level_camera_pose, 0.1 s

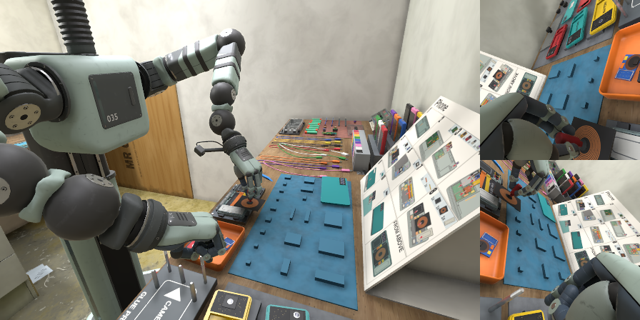R -70 287 294, 18 98 10, 87 -20 46, 0, tips 18 37 68, 14 40 105, 5 36 63, -9 34 56. L 5 313 536, 9 100 -3, -57 7 82, 5, tips 12 -30 105, 19 -48 105, 5 -48 106, -9 -36 47. Base. Camera 381, -2 38 93, 100 6 0
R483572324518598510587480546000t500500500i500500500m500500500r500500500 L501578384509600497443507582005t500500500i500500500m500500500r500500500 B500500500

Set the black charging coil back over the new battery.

Ri500499500r500500501 L496579394508600498440506580000t501490497i499505498m500504498
